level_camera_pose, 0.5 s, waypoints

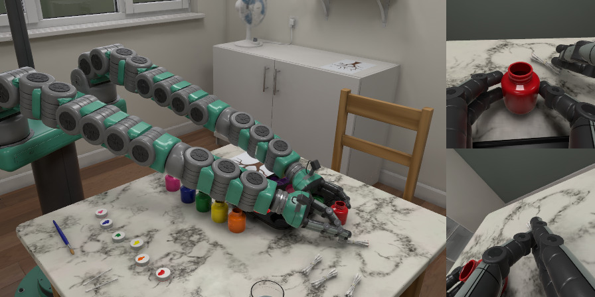R 292 602 833, 93 26 -25, -35 55 -76, 0, tips 0 17 141, 12 21 158, -12 21 158. L 304 618 918, 59 33 -74, -79 5 -61, 40, tips 0 29 146, 12 -29 147, -12 -28 146. Camera 1389, 0 43 90, 100 0 0
R573650458593526475465555424000t500500500i500500500m500500500 L576655479559533426421505439040t500500500i500500500m500500500

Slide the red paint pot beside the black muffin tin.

R571651459593526475465555424000t500517485i500494499m500494499 L576655479559533426421505439025t500493498i500506499m500505499
